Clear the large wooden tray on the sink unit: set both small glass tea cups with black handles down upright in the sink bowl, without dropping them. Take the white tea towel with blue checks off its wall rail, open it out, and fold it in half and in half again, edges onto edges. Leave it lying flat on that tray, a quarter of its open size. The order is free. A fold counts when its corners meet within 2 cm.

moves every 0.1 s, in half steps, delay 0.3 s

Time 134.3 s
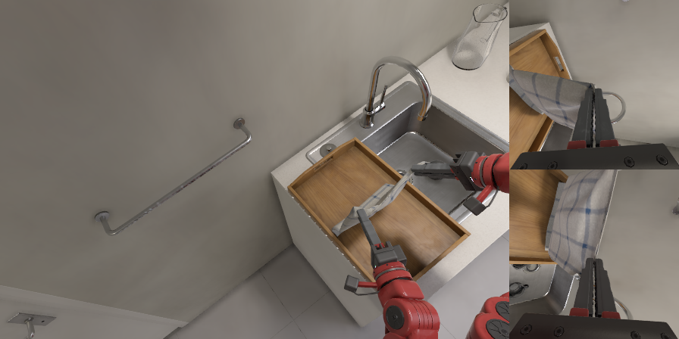C558 R562681344441566546447425539002e621670283 L527682320481524595493403523003e513703238

R469500537507500510500 L471500536499496501500
R458504554510498513500 L461502551497494500500
R455506560510498513500 L459506555497496500500
R457510558510498510500 L461508554497496500500
R458514557507500510500 L459512553496496499500
R461522557506502508500 L461518551496496499500
R459528558503502508500 L462522553494496500500
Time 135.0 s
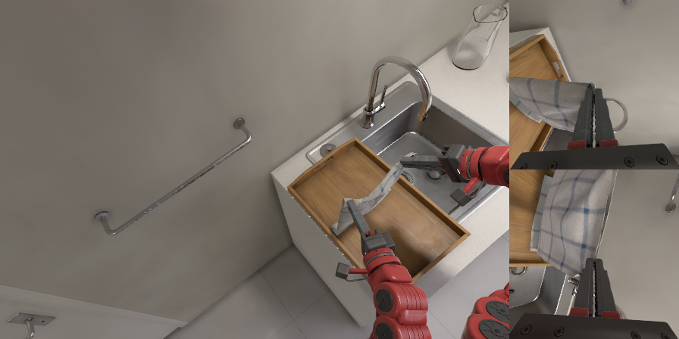C558 R557681351437562548450421536002e616674288 L522683327478526594492403525003e512702242

R458534557501502507500 L459534553492496500500
R458538557500502508500 L459536553493496499500
R458542557500504508500 L458540554493498499500
R458546557501504507500 L458542554493498499500
R458550557501506507500 L458546557493498499500
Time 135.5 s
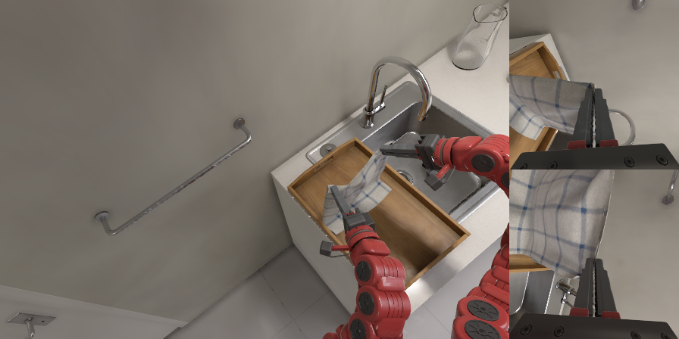C558 R548686364433555549456417533002e606681296 L514688339475530592491405529003e509701247

R457552558501508507500 L458550557491498497500
R457552558501510507500 L458554557493498496500
R459554558500510506500 L458552557493500496500
R461552557501512507500 L459550555494500494500
R461552554503512506500 L458552554494500494500
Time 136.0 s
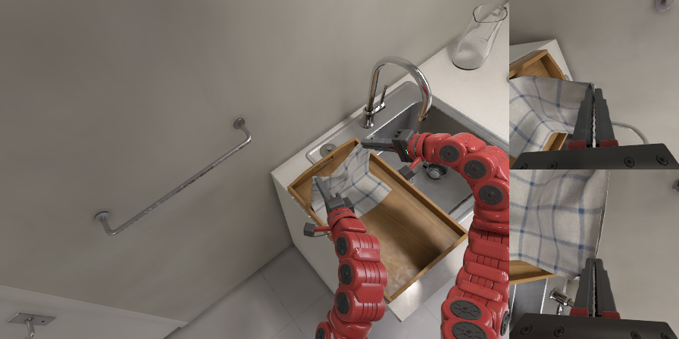C558 R538697378430551551462414534002e594689303 L504699353473537589489407535003e507701253

R462552553503512506500 L462550553496500493500
R464546548503512503500 L465544550497500492500
R476532533501510501500 L475532531
R487514516 L486514514
hold
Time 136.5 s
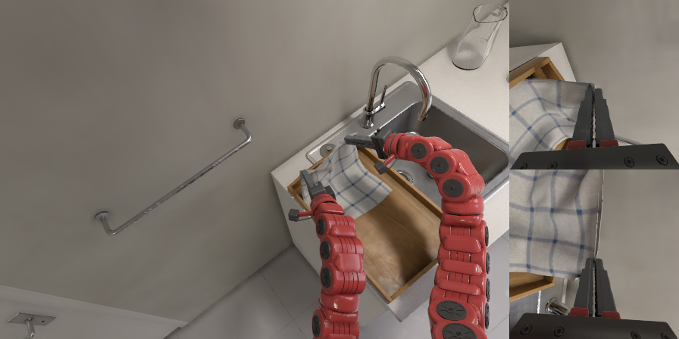C558 R529709391431547556469412536002e582696307 L495711366474542587485409540003e506699260

hold
hold
hold
hold
R499496496501500501500 L499496499
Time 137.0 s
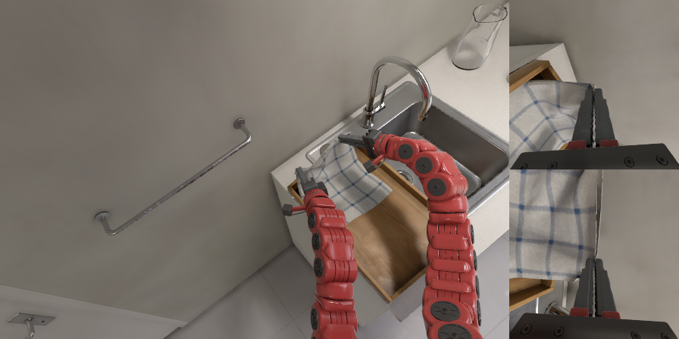C558 R526714396434546559471412537002e578698308 L492715371475544586483410541003e505698263

L497496500
hold
hold
hold
R511472474499498496500 L507476476497500503500
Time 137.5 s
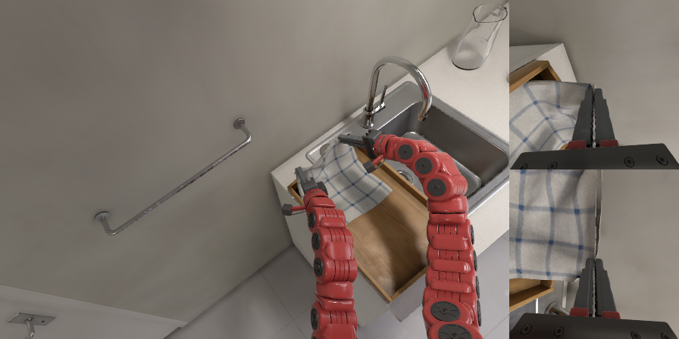C558 R526714396434546559471411537002e578698308 L492715371475544586483410541003e505697263

R522446449496494493500 L512454456494500506500
R529428431494492489500 L519438443493500507500
R533426426491492489500 L521432442494500506500
R528428429491492489500 L521438445494500506500
R526432433494492489500e542444486 L517444446
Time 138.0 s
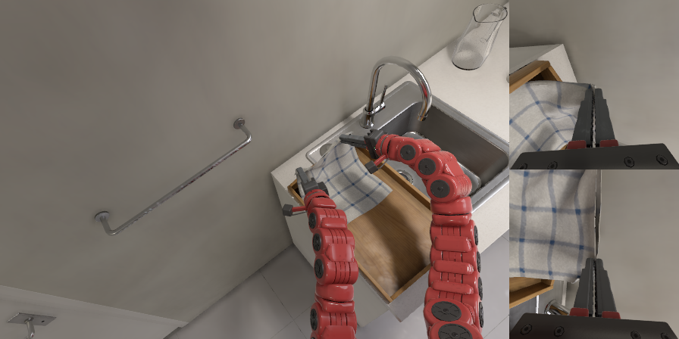C558 R527710393434547558469412537002e580696307 L493713369475545586484411542003e505697262

R522434432494494489500e539446483 L514448446494498503500
R521436433496494490500e537446486 L515446448
R519436435496494490500 L514448449
R521440439497494489500 L514452452499500501500
R518442442499494487500 L511460458
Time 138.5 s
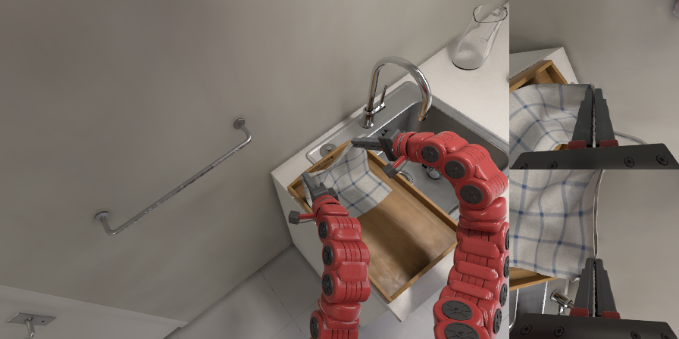C558 R533696378436555553460417539002e590686303 L497700357473547584487412545003e505695258

R517448443499494487500 L512464462
R517452446500496489500 L511470463499500499500
R515458450501496487500 L511472466499502499500
R510470465501496490500 L507480476
R506482480
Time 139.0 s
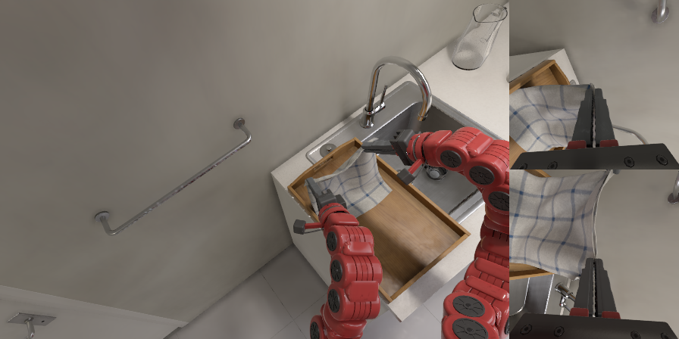C558 R537684365439562550452421539002e597675300 L500691347472547584488412546003e505691256

hold
hold
hold
hold
hold
